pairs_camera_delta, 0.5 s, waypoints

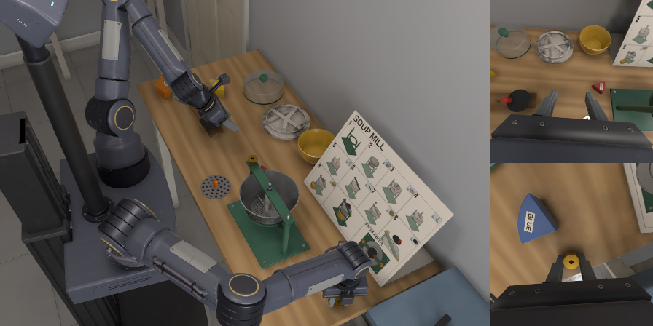R 253 374 1274, 0 66 75, 100 -4 4, 29. L -45 -133 1490, 53 36 77, 39 70 -60, 54. Base. Camera 1225, 0 -65 -76

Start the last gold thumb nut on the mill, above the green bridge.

R: position x=-17 y=-61 z=-37 rotation rx=+0.0 ry=+0.1 rz=-0.1 grip=-29 | L: position x=+0 y=+0 z=+0 rotation rx=+0.0 ry=+0.4 rz=+0.2 | base forward=+0 left=+0 turn_left=+0.0
